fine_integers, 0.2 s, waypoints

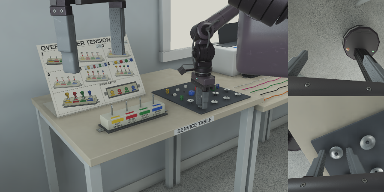R 310 -324 875, 0 0 -100, 68 -74 0, 41. L 286 393 1221, 0 0 -100, 0 -100 0, 110. Base. Camera 37 742 1308, 42 -84 -34, -90 -43 -3
30959,-32372,87540,29244,11370,0,4053,28593,39252,122084,31407,-7,-30,11000,0,0,0

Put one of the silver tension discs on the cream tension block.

30974,-32360,87378,29243,11376,45,4053,28587,39254,122080,31405,-7,-12,11000,-2,-28,-3
